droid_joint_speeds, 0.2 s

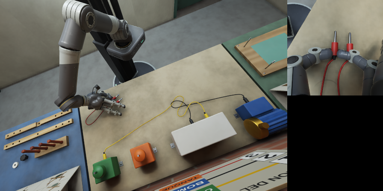R joints 67 36 -18 96 -1 103 -114, 242 -418 11, 30 55 -78, 94 -32 14, 8, tips 0 -18 158, 30 111 168, 0 14 160, -30 113 166. Torso joints 614. Base. Camera 686 -518 761, -33 26 -91, 85 50 -16

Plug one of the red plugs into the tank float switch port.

[0.00, 0.00, 0.00, 0.00, 0.00, 0.00, 0.00, 1.00, 0.000, 0.000, 0.000, 0.000, -0.009, 0.007, 0.000, 0.000, 0.000, 0.000, 0.000, 0.000, 0.000, 0.000, 0.000, 0.00]
